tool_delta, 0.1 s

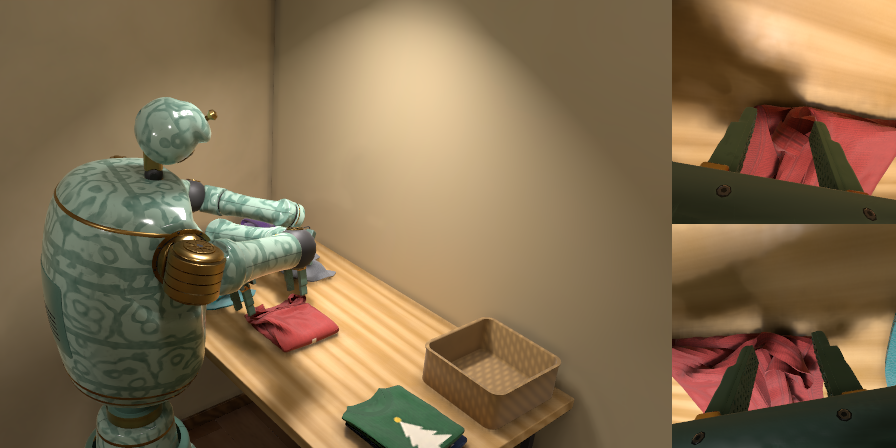R -182 992 1588, 26 96 -7, -64 23 73, 50. L -51 991 1701, 15 97 -18, 63 -24 -74, 49. Base. Camera 1041, 2 42 91, 100 -6 0

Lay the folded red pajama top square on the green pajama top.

R494495470491499502500 L501505470510500500500 B500500500
